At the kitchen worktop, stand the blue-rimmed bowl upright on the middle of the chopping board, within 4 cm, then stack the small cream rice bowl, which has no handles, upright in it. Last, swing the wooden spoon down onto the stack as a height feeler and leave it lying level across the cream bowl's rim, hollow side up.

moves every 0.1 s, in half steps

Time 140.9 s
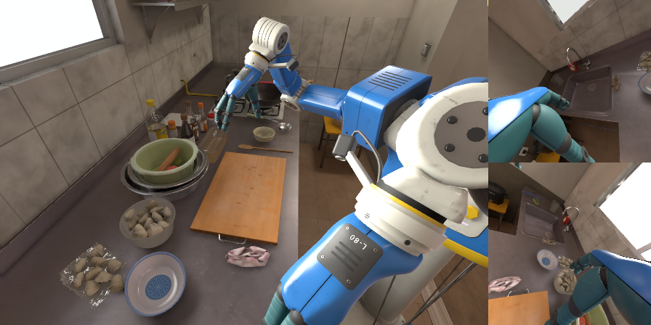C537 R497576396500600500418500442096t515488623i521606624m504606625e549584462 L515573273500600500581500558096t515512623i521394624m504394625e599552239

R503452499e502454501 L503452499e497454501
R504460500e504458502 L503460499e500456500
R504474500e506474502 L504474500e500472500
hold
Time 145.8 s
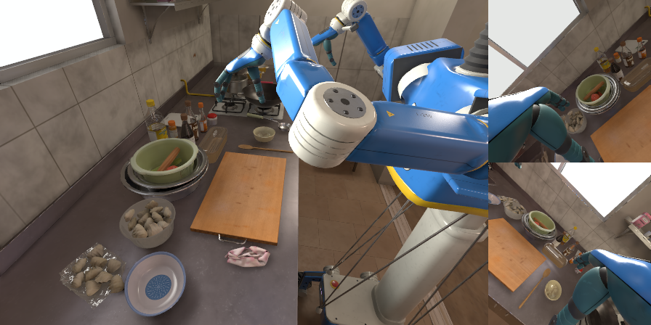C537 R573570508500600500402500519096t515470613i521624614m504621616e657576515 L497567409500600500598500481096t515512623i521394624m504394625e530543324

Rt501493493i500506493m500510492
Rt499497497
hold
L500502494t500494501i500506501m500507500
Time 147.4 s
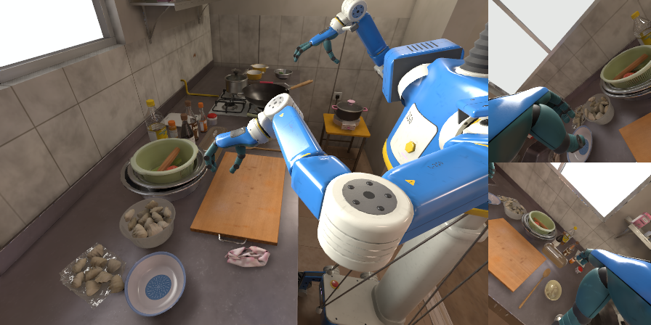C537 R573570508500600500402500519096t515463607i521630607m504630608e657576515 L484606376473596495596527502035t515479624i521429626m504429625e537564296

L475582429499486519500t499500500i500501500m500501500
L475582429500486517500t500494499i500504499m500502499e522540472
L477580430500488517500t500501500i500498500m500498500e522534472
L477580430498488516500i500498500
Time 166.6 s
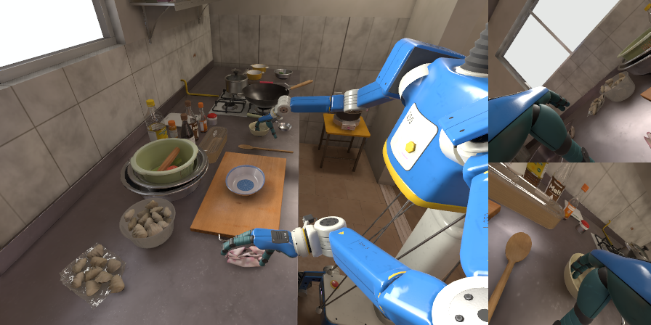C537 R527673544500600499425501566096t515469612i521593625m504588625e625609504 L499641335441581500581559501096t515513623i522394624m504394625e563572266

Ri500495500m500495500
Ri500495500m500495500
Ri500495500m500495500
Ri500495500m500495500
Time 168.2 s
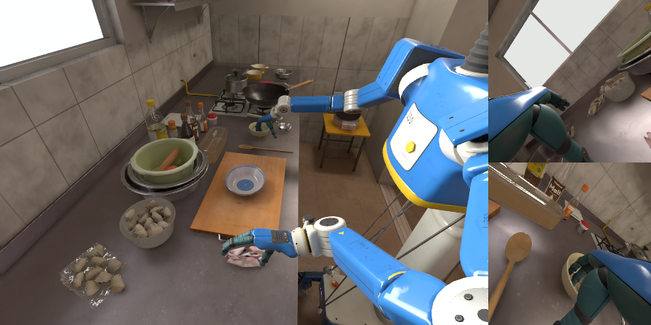C537 R527673544500600500425501566091t515469612i521586625m504565625e625609504 L499641335441581500581559501096t515513623i522394624m504394625e563572266

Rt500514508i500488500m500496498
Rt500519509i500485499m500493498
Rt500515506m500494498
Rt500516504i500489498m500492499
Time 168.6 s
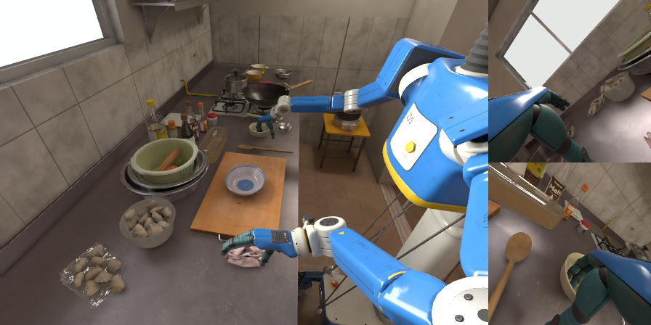C537 R527673544500600500425501566062t515489622i521571625m504560623e625609504 L499641335441581500581559501096t515513623i522394624m504394625e563572266

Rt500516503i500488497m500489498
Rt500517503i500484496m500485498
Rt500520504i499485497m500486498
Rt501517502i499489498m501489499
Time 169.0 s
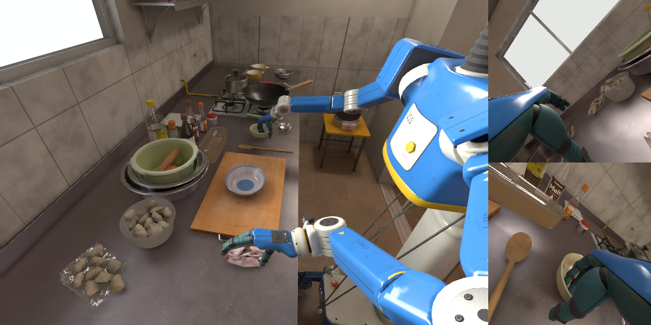C537 R527673544500600499425501566027t515508626i521554621m504545622e625609504 L499641335441581500581559501096t515513623i522394624m504394625e563572266

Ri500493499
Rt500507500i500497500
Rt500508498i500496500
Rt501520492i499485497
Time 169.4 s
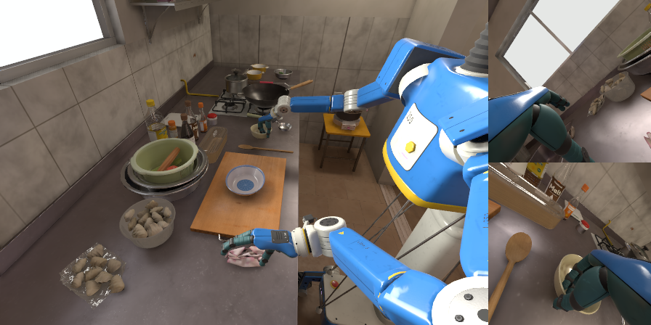C537 R527673544500600499425501566007t516521627i520548621m505540622e625609504 L499641335441581500581559501096t515513623i522394624m504394625e563572266

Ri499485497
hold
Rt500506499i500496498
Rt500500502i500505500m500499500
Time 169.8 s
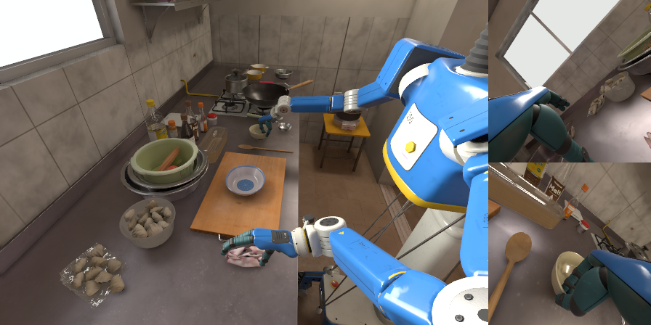C537 R527673544500600500425500566000t517525623i520540621m505540622e625609504 L499641335441581500581559501096t515513623i522394624m504394625e563572266

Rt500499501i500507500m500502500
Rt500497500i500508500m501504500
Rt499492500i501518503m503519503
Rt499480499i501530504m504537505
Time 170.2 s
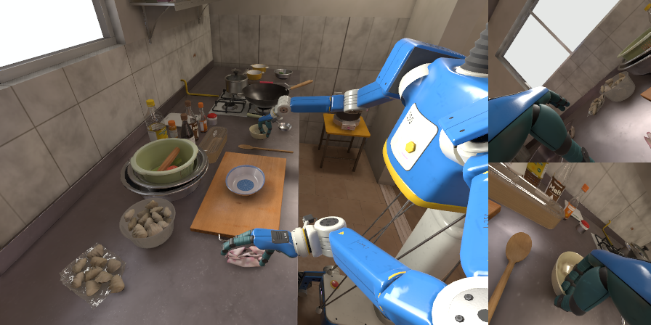C537 R527673544500600499425501566012t516521625i520549621m507547623e625609504 L499641335441581500581559501096t515513623i522394624m504394625e563572266

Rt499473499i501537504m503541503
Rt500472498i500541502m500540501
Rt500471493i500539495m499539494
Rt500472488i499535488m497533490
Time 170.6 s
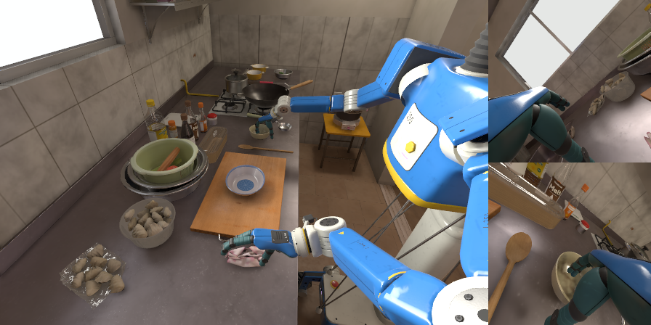C537 R527673544500600499425501566096t516488623i521599625m509599626e625609504 L499641335441581500581559501096t515513623i522394624m504394625e563572266

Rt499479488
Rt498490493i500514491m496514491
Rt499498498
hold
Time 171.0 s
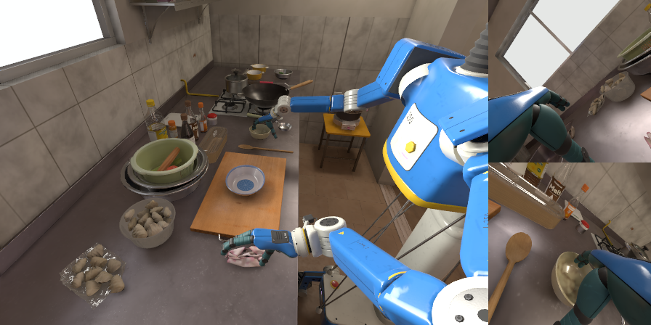C537 R527673544500600499425501566096t515469612i521622613m504623614e625609504 L499641335441581500581559501096t515513623i522394624m504394625e563572266

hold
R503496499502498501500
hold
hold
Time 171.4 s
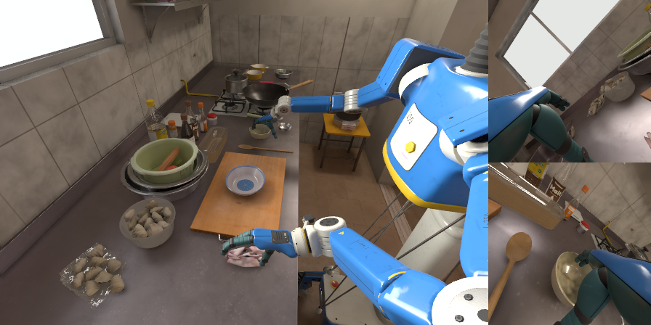C537 R527673544500600500424500565096t515470613i521623612m504624613e625609504 L499641335441581500581559501096t515513623i522394624m504394625e563572266

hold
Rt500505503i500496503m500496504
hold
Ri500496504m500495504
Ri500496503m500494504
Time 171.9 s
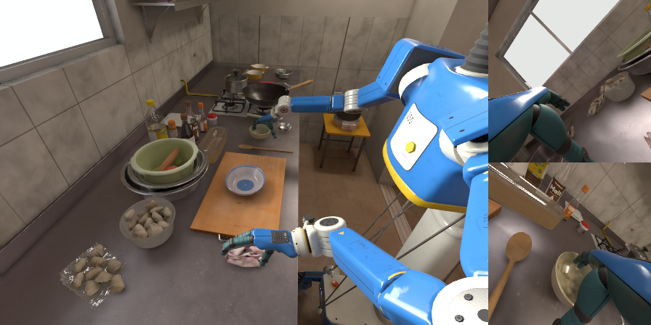C537 R527673544500600500424500565096t515474615i521620616m504620617e625609504 L499641335441581500581559501096t515513623i522394624m504394625e563572266

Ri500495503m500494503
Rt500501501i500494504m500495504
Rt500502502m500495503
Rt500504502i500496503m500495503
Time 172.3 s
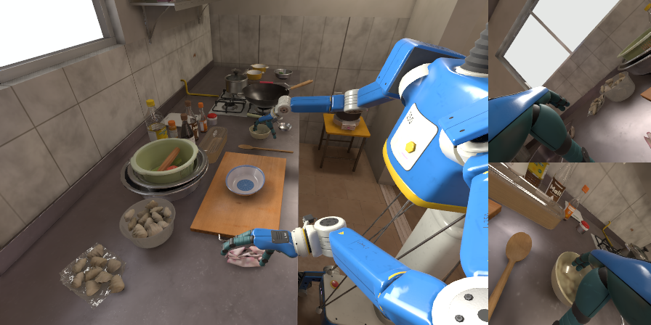C537 R527673544500600500424500565096t515476617i521613620m504613622e625609504 L499641335441581500581559501096t515513623i522394624m504394625e563572266

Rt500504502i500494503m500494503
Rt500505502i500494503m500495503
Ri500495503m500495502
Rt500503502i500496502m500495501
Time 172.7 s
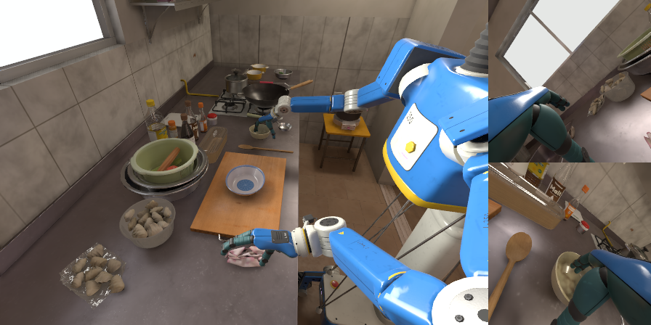C537 R527673544500600500424500565096t515482619i521608623m504606625e625609504 L499641335441581500581559501096t515513623i522394624m504394625e563572266

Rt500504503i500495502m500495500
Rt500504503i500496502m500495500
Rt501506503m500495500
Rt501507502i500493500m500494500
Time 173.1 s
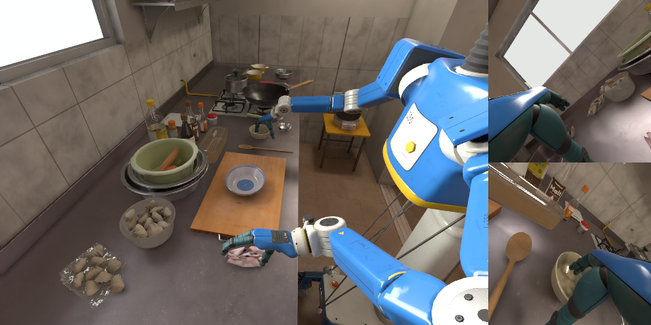C537 R527673544500600500424500565096t515487623i521602626m504600625e625609504 L499641335441581500581559501096t515513623i522394624m504394625e563572266

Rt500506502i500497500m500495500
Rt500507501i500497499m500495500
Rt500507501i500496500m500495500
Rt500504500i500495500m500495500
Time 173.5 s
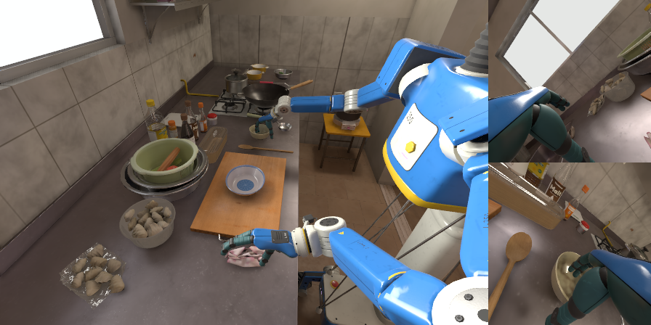C537 R527673544500600500424500565084t515496625i521596625m504593625e625609504 L499641335441581500581559501096t515513623i522394624m504394625e563572266

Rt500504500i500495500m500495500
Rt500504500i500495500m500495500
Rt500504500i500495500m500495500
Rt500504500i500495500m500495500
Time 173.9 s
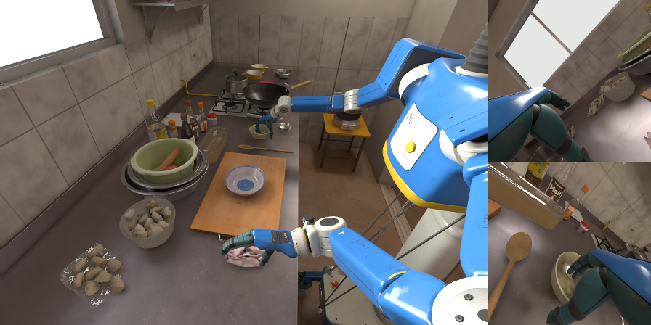C537 R527673544500600500424500565073t515500625i521589625m504587625e625609504 L499641335441581500581559501096t515513623i522394624m504394625e563572266

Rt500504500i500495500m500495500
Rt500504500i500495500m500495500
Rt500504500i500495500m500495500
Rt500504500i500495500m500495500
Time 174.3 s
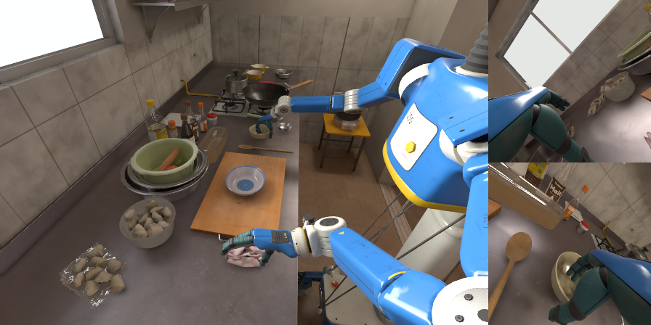C537 R527673544500600500424500565062t515505625i521583625m504581625e625609504 L499641335441581500581559501096t515513623i522394624m504394625e563572266

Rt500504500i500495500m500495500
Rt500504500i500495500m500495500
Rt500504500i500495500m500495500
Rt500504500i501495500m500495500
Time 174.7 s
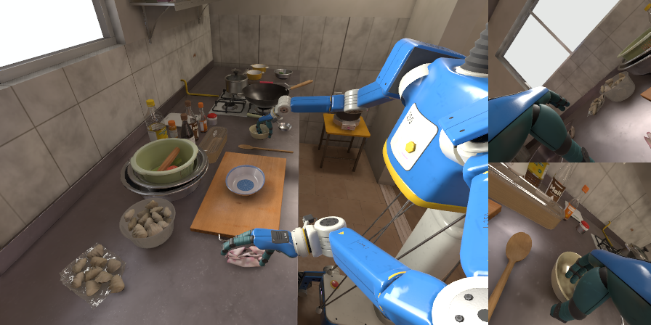C537 R527673544500600500424500565051t515510625i521577625m504575625e625609504 L499641335441581500581559501096t515513623i522394624m504394625e563572266

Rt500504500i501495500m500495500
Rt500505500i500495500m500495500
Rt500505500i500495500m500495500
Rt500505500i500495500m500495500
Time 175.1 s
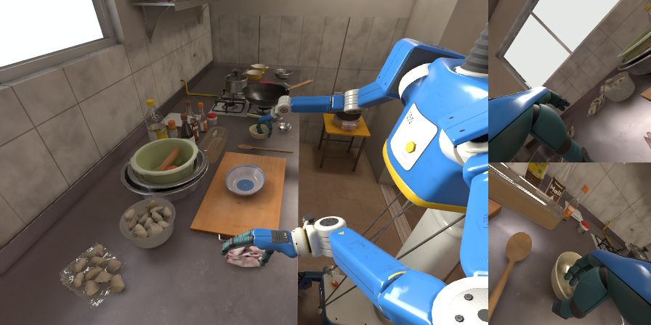C537 R527673544500600500424500565040t515515625i521571625m504568625e625609504 L499641335441581500581559501096t515513623i522394624m504394625e563572266

Rt500505500i500495500m500495500
Rt500505500i500495500m500495500
Rt500506500i500495500m500495500
Rt500506500i500495500m500495500
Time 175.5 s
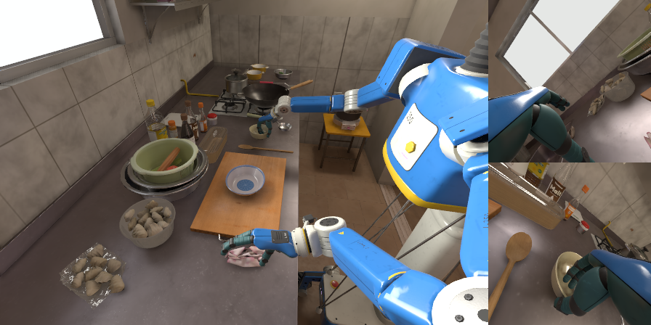C537 R527673544500600500424500565027t516521625i521564625m504562625e625609504 L499641335441581500581559501096t515513623i522394624m504394625e563572266

Rt500506500i500495500m500495500
Rt500506500i500495500m500495500
Rt499501500i500495500m500495500
Ri500495500m500495500
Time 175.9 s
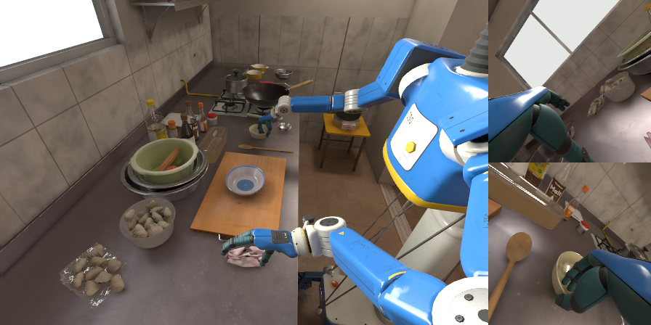C537 R527673544500600500424500565017t515525625i521558626m504556625e625609504 L499641334441581500581559501096t515513623i522394624m504394625e563572266

Ri500494500m500495500
Ri500494500m500495500
Ri500494500
Rt501510498i499496498m500498499
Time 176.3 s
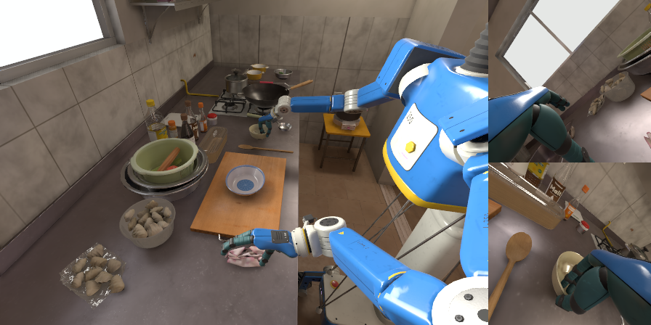C537 R527673544500600500424500565012t515525625i521552626m504551625e625609504 L499641335441581500581559501096t515513623i522394624m504394625e563572266

Rt500508500i500498500m500499500
Rt500504500i500498500
Rt501509498i500493498m500497499
Rt502517494i499487494m500494497
